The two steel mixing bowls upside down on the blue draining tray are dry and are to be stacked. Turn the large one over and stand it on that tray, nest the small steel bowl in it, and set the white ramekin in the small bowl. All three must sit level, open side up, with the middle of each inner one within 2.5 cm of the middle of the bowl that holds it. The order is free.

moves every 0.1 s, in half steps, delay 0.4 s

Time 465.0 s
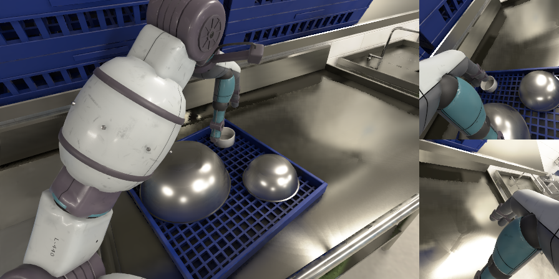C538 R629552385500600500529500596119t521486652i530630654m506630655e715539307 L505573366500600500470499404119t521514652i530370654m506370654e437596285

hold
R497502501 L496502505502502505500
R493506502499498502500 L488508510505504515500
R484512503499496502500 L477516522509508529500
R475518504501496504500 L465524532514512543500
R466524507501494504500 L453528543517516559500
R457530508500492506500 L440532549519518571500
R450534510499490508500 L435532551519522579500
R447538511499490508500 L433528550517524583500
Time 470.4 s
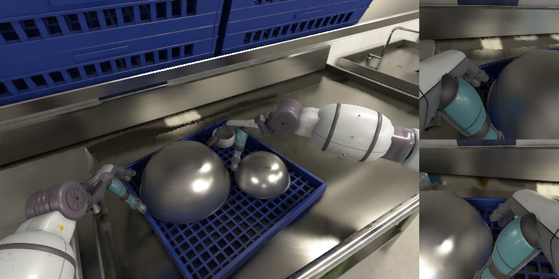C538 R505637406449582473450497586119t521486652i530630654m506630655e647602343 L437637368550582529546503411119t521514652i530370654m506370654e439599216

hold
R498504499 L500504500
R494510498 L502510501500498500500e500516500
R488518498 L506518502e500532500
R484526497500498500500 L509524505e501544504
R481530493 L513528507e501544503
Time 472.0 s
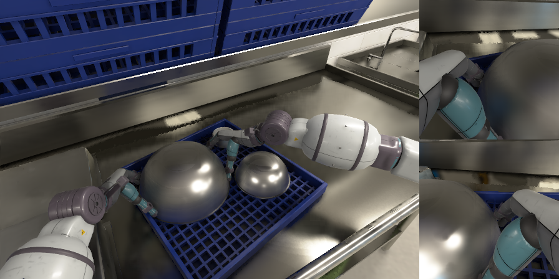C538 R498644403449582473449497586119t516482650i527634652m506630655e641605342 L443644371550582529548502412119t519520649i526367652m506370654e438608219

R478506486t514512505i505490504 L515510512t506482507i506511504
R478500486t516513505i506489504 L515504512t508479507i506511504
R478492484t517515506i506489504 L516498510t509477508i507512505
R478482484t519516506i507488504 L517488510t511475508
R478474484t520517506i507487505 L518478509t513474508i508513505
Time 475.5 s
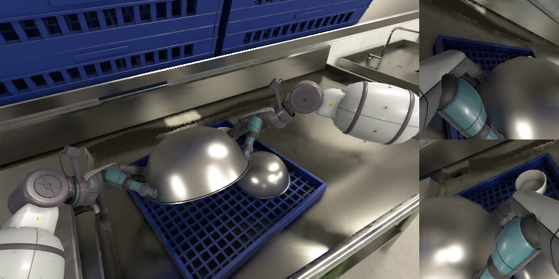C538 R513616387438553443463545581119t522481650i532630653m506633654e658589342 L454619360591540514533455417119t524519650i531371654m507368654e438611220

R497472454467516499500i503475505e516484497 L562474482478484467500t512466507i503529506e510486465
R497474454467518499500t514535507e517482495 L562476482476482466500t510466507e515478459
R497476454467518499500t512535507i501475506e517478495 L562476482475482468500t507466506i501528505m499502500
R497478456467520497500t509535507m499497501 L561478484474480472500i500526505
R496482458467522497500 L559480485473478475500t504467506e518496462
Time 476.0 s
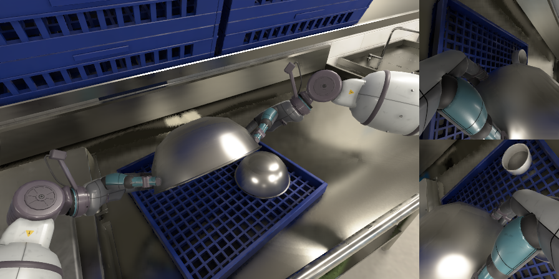C538 R521605381429532437472570566119t527481650i533630653m506630654e667583341 L462611353597509520521431431119t529518651i533372654m506369655e440610214

R498484459470524496500t504534506i500476505 L559480485473478475500t501467506i500523504e519504460
R497486461470524494500e520472490 L558482487472478477500i499521504e518500466
R496484463471524492500t501533506i499477505m501494502e516472491 L555482488471478481500t498469506i499519503m501505501e515486469
R496496463470524489500t499531506i499477505m501491503 L555488490468480482500t496469506i499517503e512488479
R496490469471522487500t497530506i498478505m502490503 L553484494468480482500t494470506i498515503m502507502e509476482
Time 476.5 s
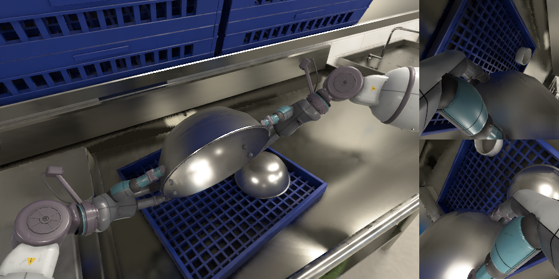C538 R528599377417514446485588545119t534483651i533629654m505633654e677579339 L469606347591488541510413452119t534516651i534376656m505368654e446607201

R496500469469518487500t491530505m502489502 L551490493466482483500t493469506i498511502e504478489
R494496470469514487500t488530506i497481504m501488503 L549490494465484485500t491471505i498509501m501508502e498486499
R492502474467512484500t486530505i497482503m501487502 L546496497462488487500t489471505i497506501e490494516
R489504477466510483500t489529505i497483503m501485503 L542496502460490486500t487473504i497504500m500510502e482496526
R489508477464508483500t487529505i497484503m501484503 L539498503458492487500t485474504i497501500m500511502e476494536
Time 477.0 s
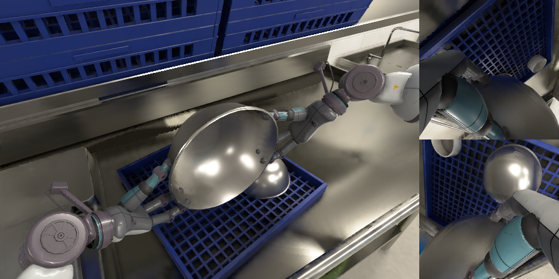C538 R534596374407509465502598520119t537486652i533626655m505635654e686571335 L476603342576485564497402480119t534513652i533381657m506366654e451607191

R487506478466506483500t485528504i498485503m501482503 L538496507457494489500t484476503i497498499m500512502e471478545
R484510479465506485500t484528504i497486503m501481504 L535498508457496491500t484477503i497495498m499514502e467478550
R481508481463506485500t485528504m500479504 L533498510457498491500t485478502i497493497e464488566
R478512479464508483500t486528504i498487503m500477504 L528500512456498493500t487479502i498490496m498515502e463486574
R473512480464508481500t488527504i498488503m500476504 L522502514455500495500t488479502i499488495m498516502e462478576
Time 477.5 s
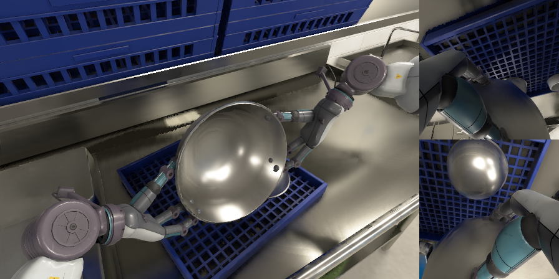C538 R538598372405515473519597487119t529487653i531626655m506637653e685564333 L480603339565499576482403514116t527510653i531382657m507365654e451607191

R471510479464508481500t490526503i499489502m500474503 L521502514453500494500t489480502i500487495m498518502e462486582
R469512478466510482500t492525504i499491502m499473503e450512514 L516502514453500494500t489481502i502491497m497520503e463496587
R465516479467510480500t493523504i499492502m499472503e452530517 L512504513455502497500i502495499m497520503e468478584
R461516480467510480500t494524504i499495501m499472503 L510508514455502497500t490481503m497521503e473458575
R459516479468510478500t494524504i499497501m499471503 L506510513453502496500t490481503i501498500m497521503e474474578
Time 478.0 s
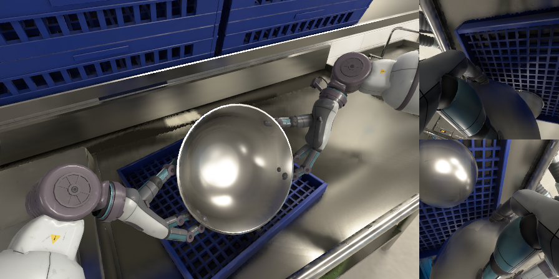C538 R540602371406523476532582453119t519488652i529625655m507638653e678563335 L481604339561521576469418548119t521511653i528376655m508364653e444605203

R453518477469510474500t494524504i499498500m498470503e433526514 L501514509455502497500m496522503e478482573
R449524477470510472500i499500500m498470503e424532515 L497518508455500497500t488480503e482474562
R444528478470508470500t494525505i499502499m498469503e414522510 L494524504455500495500m495521502e486470557
R442526477470504470500i499504499m497469503e405522504 L493526502458500493500t487480503e488494551
R439528476473502469500t493526505i500506498m497468503e401524503 L489528496460500494500m495521502e491504550
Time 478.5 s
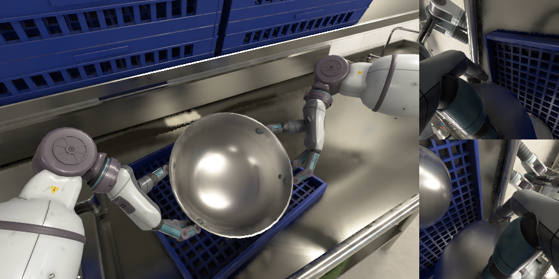C538 R538606369410536475541554427119t520485651i529622656m507635653e668567338 L478607339562546564462446575119t523514652i530369653m508368654e438602220

R440530477478502471500i500507497m496468502e404524500 L489530496466500494500t485479503
R448532479483502477500i501506498m496467502e420538499 L492534497474500495500
R460534481488500485500i501506498m496467502e439540499 L499534497480500497500t484479503m495521502
R473534486494502492500t490523504m496466502e466528501 L504532499488500498500
R484532492498502495500t489523504 L506528500t484478503
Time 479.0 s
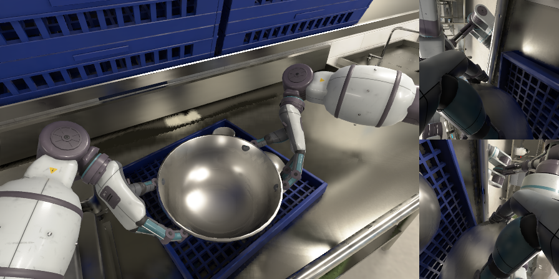C538 R530614367422553466550519415119t523486652i529624655m508634654e647574340 L470614335564563544457482589119t524514652i530371654m507369654e435599231

R491524495t489521503 L503524499m496520501
R497520497t489520503 L499520496
R504512501t489517502 L496514494t489478503m498516500
R509504503t491513501m498478500 L491506495m499513500
R514496507t493509501m498484500 L486498493t493484502m500509500
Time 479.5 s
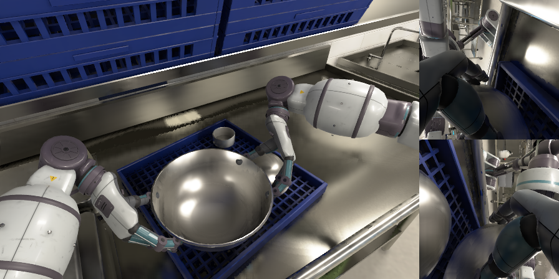C538 R527623366429558461552506415118t523488653i530626655m506628655e635583340 L466623333565566537455494589119t520515651i530371654m504372655e435597231

R519486511t496505500 L481490489t496490501m500505501
R527468514t499500500m499500500 L476482485t499497500m500501500e501488496
R529454515t503493499m499507500 L474476484t500503499m500496500e502468494
R528446512t507487498m500511499 L478476486t500509498m502488499e503456492
R520450509t508487498m500513499 L481480489t508515498m503487499e503458491
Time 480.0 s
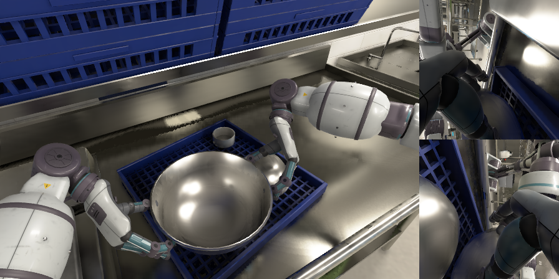C538 R530625368428558462551507414094t513501655i530626655m504606656e637584341 L462625331565566537456494589100t512498654i530371654m503384655e435598230

R513464507m502515499 L486488493t509514498m502490499e503464499
R505478504m502514499 L492494497m501495499e502476501
Rm502510499 Lt504505499e501494498
Rt500499500
R500500500
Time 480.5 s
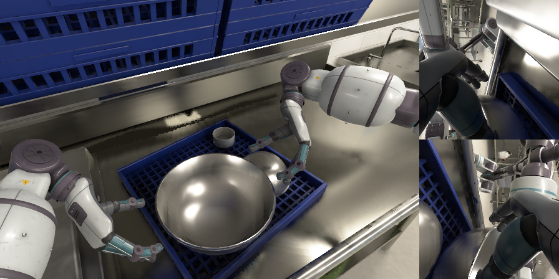C538 R537613371428559462551507414112t520489653i530626655m504617656e641579340 L456619327565566537456493590114t516506653i530371654m505373655e436590228

hold
hold
hold
hold
hold
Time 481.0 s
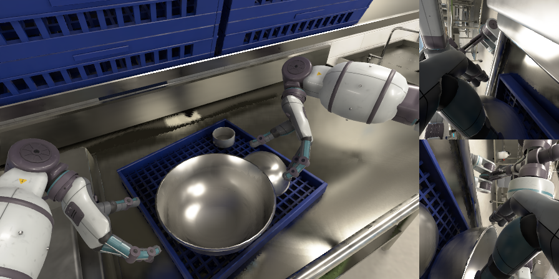C538 R537611371428558462551507414119t521486652i530626655m506630655e641577340 L455619327565566537456493590119t521514652i530371654m505370654e436588227

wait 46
Rt500499500i500505499m500501500
Rt501493497i500512495m500505497
Rt500483492i500521489m500514492
Rt501475485i500525482m500519487
Rt501476482i500525480m500525480
Rt497485487i500514487
Rt499494493i500507493m500511490
Rt499498496
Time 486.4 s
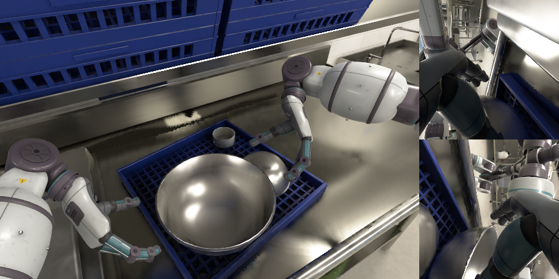C538 R537611371428558462551507414119t522480649i530637650m506635652e641577340 L455619327565566537456493590119t521514652i530371654m505370654e436588227

hold
hold
R501502498509498505500t500507507i500495504m500497503 L513492498500496500500t500492501i500503500m500503500e501514492
R503506499518492509500t500511510i500492507m500494506 L529482497500488500500t500489501i500507500m500507500e502536482
R505508498531486515500t500512510i500489510m500490509 L550464497501480498500t500487501i500509500m500510500e505554474
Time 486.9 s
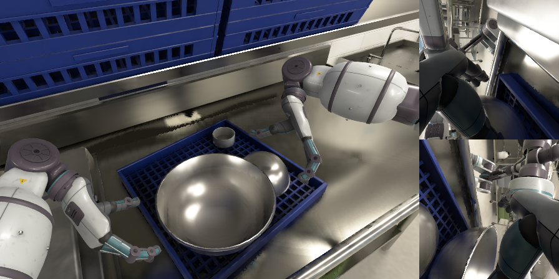C538 R537611371428558462551507414119t521456631i530660631m506660632e641577340 L455619327565566537456493590119t521514652i530371654m505370654e436588227

R505510498543478522500t500510507i500489510m500489510e546470497 L569450497500472494500t500489500i500508499m500511500e509538463
R510510501556468527500t501509506i500488509m500488509 L586436497499464491500t500489500i500508499m500511500
R513508505566460528500i500494504m500495504 L599424497498460487500t499489500i500509500m500511500
R515508505569452527500t500504503i500494504m500495504 L602416500495458483500t500488500i500510500m500511500e511538470
R514502509568446522500t500500501i500499500m501500500 L595410506491460478500t500488500i500511500m500511500e503566491
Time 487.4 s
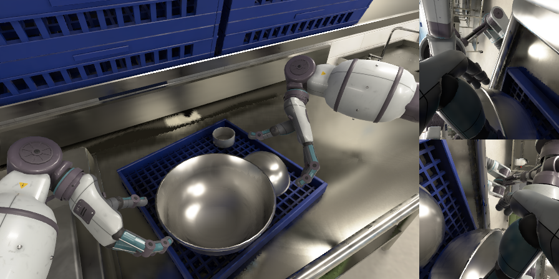C538 R538613371425558467556527421119t521466640i530651639m506653639e645575340 L463614327561566544446494584102t522502653i530381655m506378654e437594224

R508502513569440516500t500495497i500496502m500497501 L587410512489462473500t500489500i500511500m500511500e502536494
R506498513566434511500t500492495i500499501m500498501 L580412514485466469500t500490500i500511500m500511500e499518502
R505494510564430506500t500497497m500498502 L575410516482470466500t500491500i500511500m500512500e494516521
R504494512563430501500t500504502 L570410523479474463500t500492500i500511500m500512500
R497498514561428496500t500505503m500499501 L561414532474478461500t500497500i500507500m500507500e488498540
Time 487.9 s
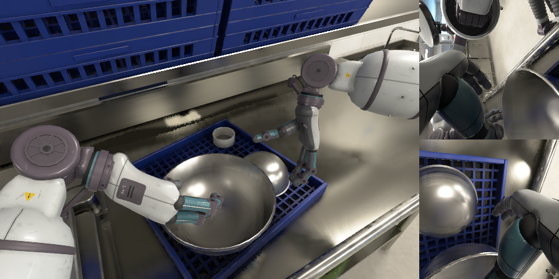C538 R541615373425558468565574483119t522474646i530641646m506644646e660567338 L489591329549562561419507558069t522484653i530396654m506395654e439602215

R492498516558426491500t500505503 L550416537470482460500t500496500m500501500e485500554
R485502518556426486500t500506502i500495502m500497501 L540418542466488458500t500502500m500501500e485490560
R482506521553426483500t500500499i500500499m500499500e486474493 L534422546462494457500t500499500i500503500m500504500e486498576
R480514527552426478500t500501500i500501499m500501500 L531428551456500457500i500501500m500501500e485498590
R478522532551428476500t500499500i500503499m500501500 L525434554453506458500t501488498i500507499m500502499e487506595
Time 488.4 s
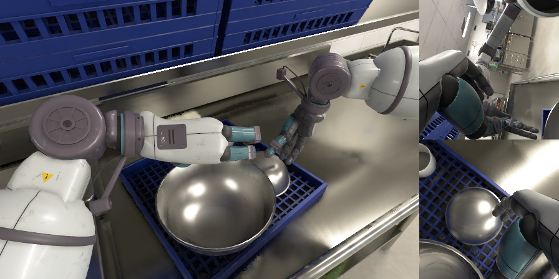C538 R543615376445575462548565559119t522473644i530641647m506642648e666559336 L506570334550561561414539532043t521473653i530410654m506411654e437602221

R478526537545436476500m500501500e485528512 L519448549454510462500t500499500i500501500m500501500e494500587
R483528536537446479500e488538515 L515460541458512468500i500499500m500500501
R488526528527462484500e492528510 L513472530468510478500t500495499i500504499m500503500
R493518519519476490500e493522508 L508482518479508486500t500501500i500500501m500501500
R497510509e500520506 L504492508490504492500t500496500i500503500m500502500
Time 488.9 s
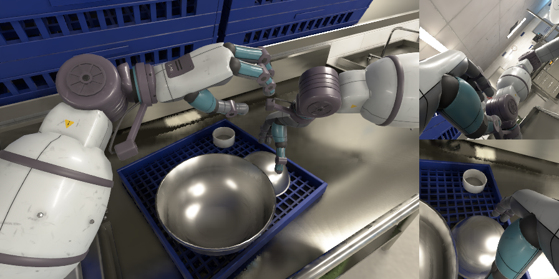C538 R539619384487598483489515598119t522476646i530641647m506641648e661554334 L517547346573558536437578503034t522468652i530415654m506413654e433600243

R499504504503498499500e501514504 Lt499503501i500498501
Re502504501 Lt500502501i500499500
hold
R501502498 Lt500501500m500499500
R500510500
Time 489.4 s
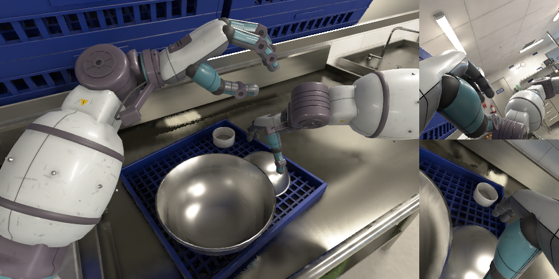C538 R537624390500600500464500593119t522476646i530641647m506641648e659561337 L519542351584552517449585489032t522468653i530416654m506415654e433598254

R500522500500498500500
R500540500e507534509
R500554500e512562515
R500566500e507566515
R500570500500498500500e506566513
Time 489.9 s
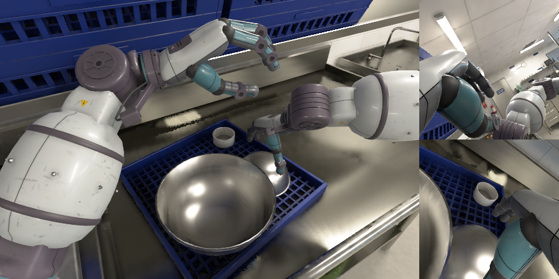C538 R537625390501600500464500593119t522476646i530641647m506641648e659562337 L519542351584552518449586489035t521469653i530415655m506414655e433598254

R498560499e507570511
R501548498500500500500e501558509
R500530500
R500528500t499506502i500494503m500496501
Rt499515505i500486505m500491502
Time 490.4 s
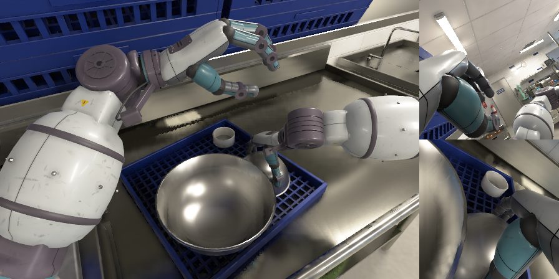C538 R537641390500600500462500593119t522475646i530641647m506641648e660576341 L519542351584552518449585489035t521469653i530415655m506414655e433598254

R499516502t499524507i500479507m500487503
Rt499528508i500477508m500486503
hold
Ri500479507
hold
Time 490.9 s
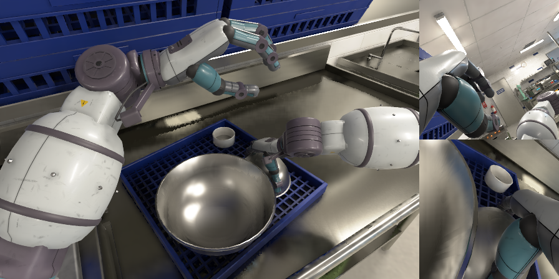C538 R537645390500600500462500593119t522472644i530645645m506645647e661584342 L519542351584552518449586489035t521470653i530415655m506414655e433598254

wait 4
R502512501
R502508501
R502502501
R502492501
R503474503
R504456506
R509442510
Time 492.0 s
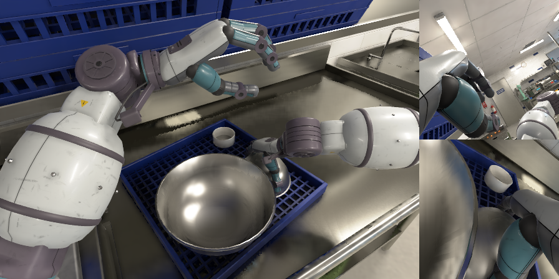C538 R537645390500600500463500593119t522472644i530644646m506644647e661584342 L519542351584552518449586489035t521470653i530415655m506414655e433598254

R514432515
R518424521
R519424524
R518432521t502529509i499480507
R515442516e508460490
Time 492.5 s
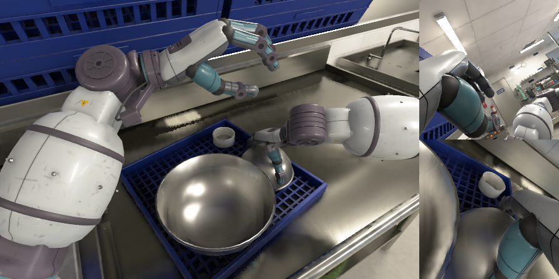C538 R539635392500600500462500593119t521472644i530643646m506644647e662580341 L519542351584552518449586489035t521470653i530415655m506414655e433598254

R510458512e500452489
R506470508e497460490
R503486503e499482496
Re501492498
hold
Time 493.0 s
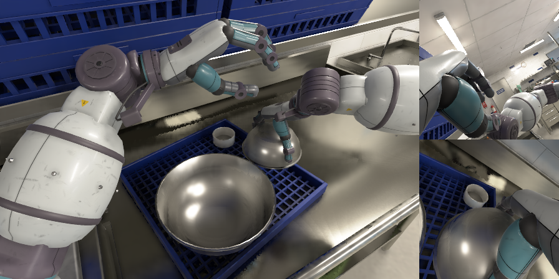C538 R543619397500600500462500593119t522472644i530643646m506643647e664570339 L519542351584552518449586489035t521470653i530415655m506414655e433598254

hold
R500494494497500508500
R505486487496502518500
R510478478491504531500e561514494
R513472469487504542500e579524492
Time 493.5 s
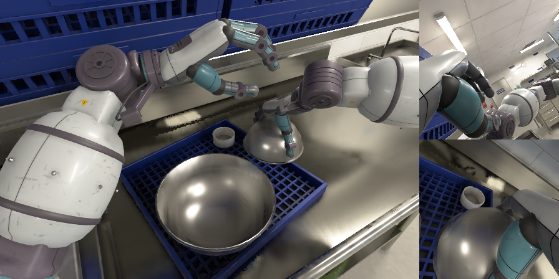C538 R544615398500600500462500593119t522472644i530643646m506643647e664564337 L519542351584552518449586489035t521470653i530415655m506414655e433598254

R517464457483504553500
R517460451480504563500
R517462451478504567500
R516464450478504567500
R514464450476504566500t500529509m501488503
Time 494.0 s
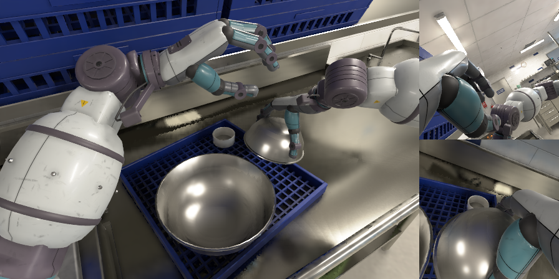C538 R545610392474596493465497594119t522472644i529644646m506643647e676568337 L519542351584552518449586489035t521470653i530415655m506414655e433598254

R513464447476504568500 L500502500
R511466446478504568500 L510506501
R509468446478504567500 L522512504
R506470449480504563500 L535520504
R504474453481504559500e483656464 L543526505501500498500
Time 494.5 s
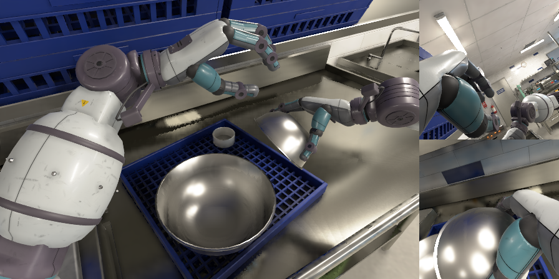C538 R547599379428567481471496596119t522472644i529644646m506643647e701594333 L519542351584552518449586489035t521470653i530415655m506414655e433598254

R502474454482504557500e473644463 L553532506
R502474454482502555500e457638459 L563536508
R500478460485502548500e445630459 L564536510
R500484470490502535500e441612464 L558534510m500501500
R500490483494502521500e454576473 L548530509501500498500t500496500i500504500m500504500
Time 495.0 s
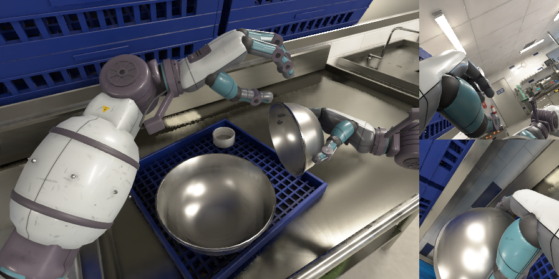C538 R548586364403507478478500597119t521472644i530644646m506644647e706633324 L528547352584551518450586489035t521470653i530415655m506414655e433598255

R498494493496500511500e476536485 L542524507t500495500i500505500m500505500
L535520504i500505500m500505500
L528516504t500496500i500505500m500505500
L518510504t500497500i500505500m500505500
Rt502530509m500488503 L509508503t500496500i500505500m500505500
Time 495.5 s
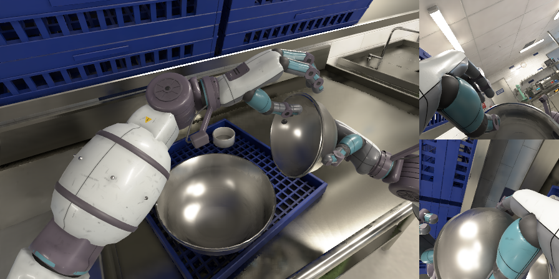C538 R549580357405474481480503598119t521472644i530644646m506644647e694662315 L544556355584551518451586490031t521468653i530416655m506416655e433598259

L504504501t500496500i500505500m500506500
Lt500496500i500505500m500506500
Lt500496500i500505500m500506500
Lt500496500i500506500m500506500
L500500500t499496500i500506500m500506500
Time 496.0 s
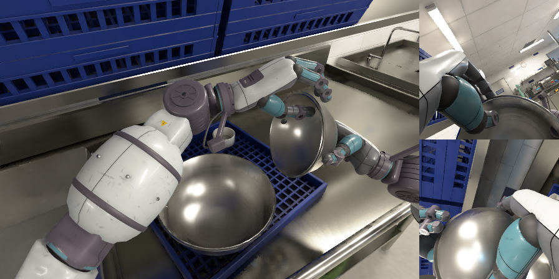C538 R549580356406472481479503598119t521472644i530644646m506644647e693663314 L549559356584551518451586490019t522463653i530424655m506423655e433598262

Lt499496500i500506500m500505500
Lt500496500m500501499
Lt500495500
Lt501495498i500504498m500504498
Rt504528509i500481507 Lt501486495i500511496m501508497
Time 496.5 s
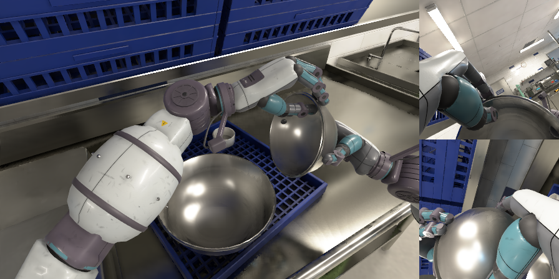C538 R549580356406473481479503598119t521472644i529644646m506644647e693663314 L549559356584550518451586490003t521456653i530432655m506432655e433598262

R501500498t502513505i500491504m500494502 Lt502483494i499513495m501510497
Rt499500500i500500499m500501500 Lm501508497
Rt498500499i500500499 Lt502481493i499512494m501508496
Rt500499499i500500499m500501499 Lt502482493i500511495
Rt500498499i501500500m500500499 Lt503480492i500512494
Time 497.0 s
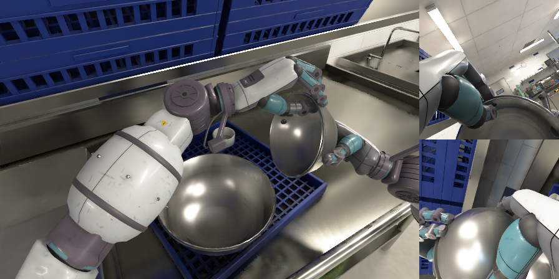C538 R549580356406472481479503598119t521472644i529644646m506644647e693663314 L549559356584550518451586490000t521453653i530436654m505433655e433598262

Rt498498499i500501500m500501498 Lt503477491i499514494m500509496
Rt499495497i500505496m500505495 Lt503476491i499515494
Rt499491491i500508493m500508492 Lt502480492i499512495m500508496
Rt501491490i500509491m501509491 Lt502484494i499510496m501506497
Rt502491491i500510490m501509491
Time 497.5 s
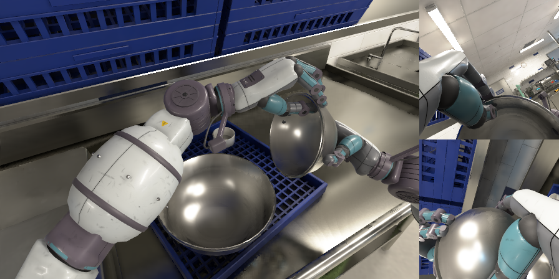C538 R549580356406473481479503598119t521470643i530646644m505646646e693663314 L549559356584550518451586490000t522453653i530437654m506434654e433598262

Rt502494494m500507493
Rt502494494
Rt501498498
Rm500501499
hold
